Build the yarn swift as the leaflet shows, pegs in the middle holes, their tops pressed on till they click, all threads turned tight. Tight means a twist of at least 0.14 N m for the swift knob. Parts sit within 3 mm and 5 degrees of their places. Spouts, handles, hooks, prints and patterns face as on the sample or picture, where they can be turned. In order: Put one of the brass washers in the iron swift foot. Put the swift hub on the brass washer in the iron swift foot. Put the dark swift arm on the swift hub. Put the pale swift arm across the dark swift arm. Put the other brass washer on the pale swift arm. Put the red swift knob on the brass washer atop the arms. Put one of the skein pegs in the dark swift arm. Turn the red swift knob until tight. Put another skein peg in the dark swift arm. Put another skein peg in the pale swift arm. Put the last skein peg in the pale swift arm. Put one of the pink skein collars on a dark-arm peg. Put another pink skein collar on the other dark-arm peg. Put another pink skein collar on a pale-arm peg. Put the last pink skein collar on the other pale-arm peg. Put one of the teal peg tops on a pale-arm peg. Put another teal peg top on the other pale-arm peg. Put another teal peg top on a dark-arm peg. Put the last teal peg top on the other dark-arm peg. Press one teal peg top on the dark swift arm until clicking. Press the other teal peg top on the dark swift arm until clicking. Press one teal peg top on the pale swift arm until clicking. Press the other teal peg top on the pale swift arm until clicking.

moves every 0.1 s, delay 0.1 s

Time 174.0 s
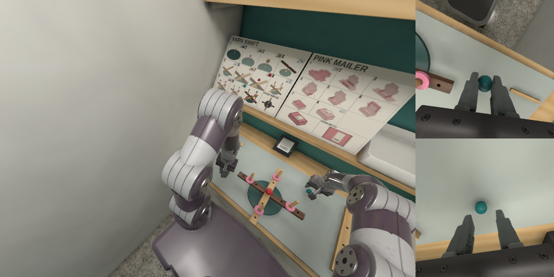C549 R647695319521595522428500569038e602591268 L527675332498600499413498549024e511554309

L538486460499514499500
L537486460500514498500
L537487459500515498500
L537488459499515499500
L537488459499514499500
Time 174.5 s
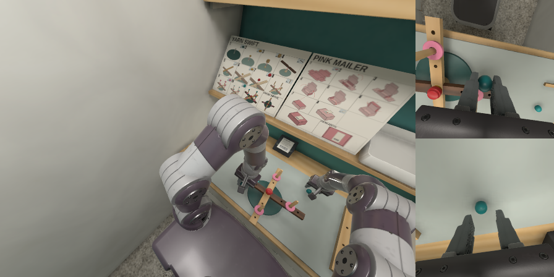C549 R647695319521595522428500569038e602591268 L546668312499600501428498569024e517550295

L535489461499513499500
L532490464499512499500
L524492473499510499500
L516494482499507499500
L508497490
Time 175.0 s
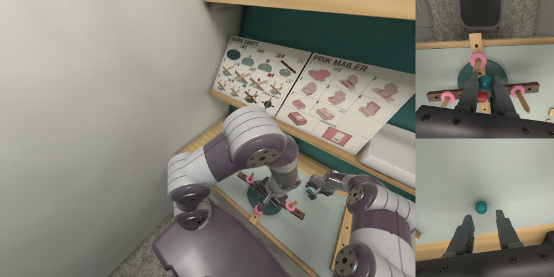C549 R646695319521595522428500569038e602591269 L563662293499600501447499585024e522550285

hold
hold
hold
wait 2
L498499500
L498499501
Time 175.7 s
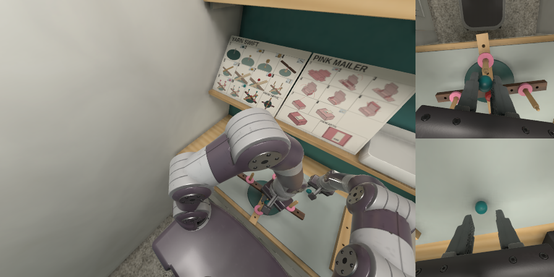C549 R646695319521595522428500569038e602591268 L565662291500600500448500585024e523550285

hold
hold
hold
L499497498
L499495498500500499500
L499497499
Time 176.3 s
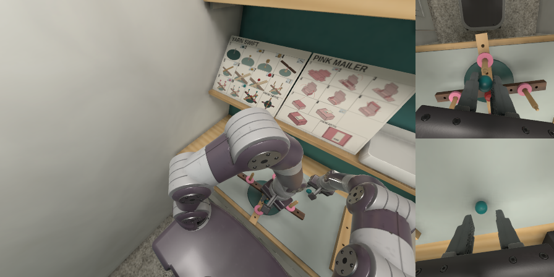C549 R646695319521595522428500569038e602591268 L565662292500600500448500585024e522550285

L499501501500500500500
L499502501
L499501500
hold
hold
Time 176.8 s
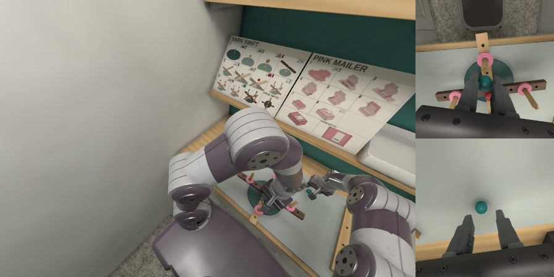C549 R646695319521595522428500569038e602591268 L565662292500600500448500585024e522550285

R501506498 L498504499
R504514498 L497510498
R505519500499500500500 L496512497
R505519502 L497511498
R503516502500500500500 L497510499
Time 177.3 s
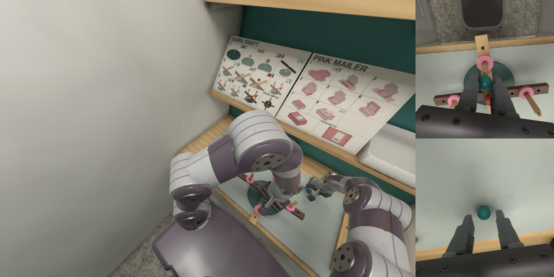C549 R648702319520596521428500569038e604598270 L564666291500600500448500585024e525552285

R501511502501500500462 L499508499
R500505501 L500507500
R499502500500500500500 L501506501
L501504502
L500501501
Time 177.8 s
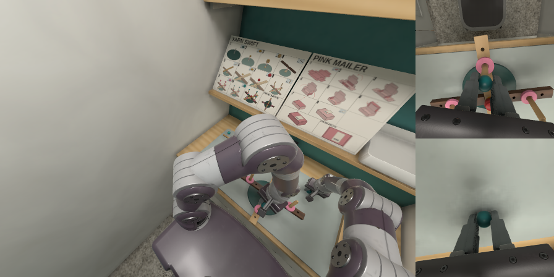C549 R650705320520596521428500569023e605601270 L564670291500600500448500585024e528554286

hold
hold
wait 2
L499500500500500500515
hold
hold
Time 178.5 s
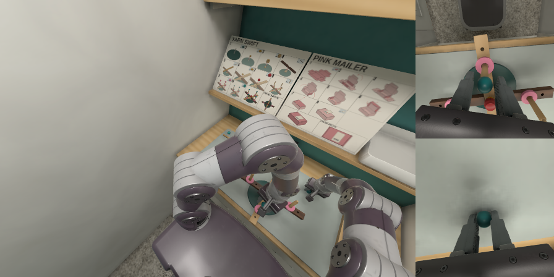C549 R649705320520596521428500569023e605601271 L564670292500600500448500585039e528554286

hold
R498497499 L499494499
R497490497500499500500 L499485499
R492480497500495500500 L498480503
R483472499500489500500 L497481511
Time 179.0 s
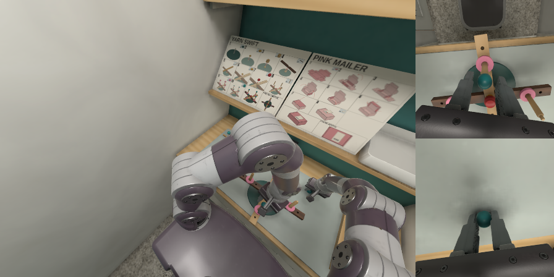C549 R648703319520596522427500568023e604600270 L564667291500600500448500585039e525553285

R475467503500483500500 L495486524
R468464507499479500500 L492491540
R463462509499476500500 L490496552
R461462510499475501500 L490499558500500501500
R460462510500475501500 L489501559501499500500
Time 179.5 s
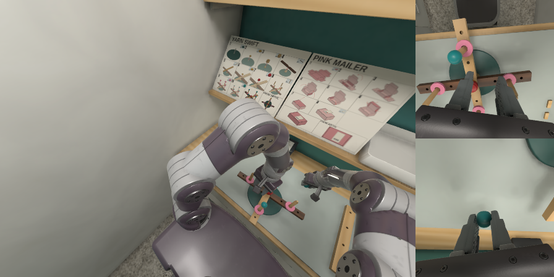C549 R634685322512596527408501539023e597584267 L561662310500600499448501585039e521550292

R460462510500475501500 L490503559503497497500
R458463510500475501500 L490505559505495494500
R457465511500474501500 L490507560506494494500
R458472514500475500500 L491508560507493493500
R461480517500478500500 L491510560507493493500
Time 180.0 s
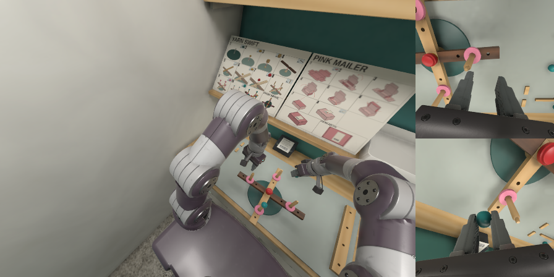C549 R611666329498596529400501491023e585569264 L557665344509599505441501581039e519555309

R468488516500483501500 L491512559507493493500
R477493512500488501500 L491513559507493493500
R486497507500492501500 L491514558507493493500
L490515557508493494500
R498499499 L490517557508493494500
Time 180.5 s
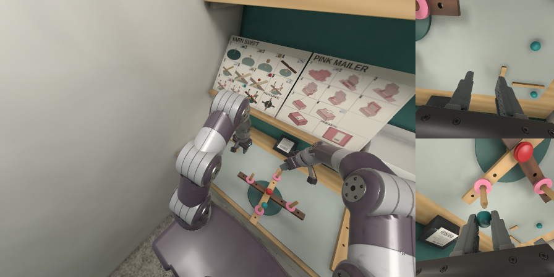C549 R601662334492596528404500471023e581569266 L553671372519597516433501574039e518562322

L491519556508493493500
L491520556508493493500
R500499499 L490521555508493494500
L490522555509493494500
L490523554509493494500
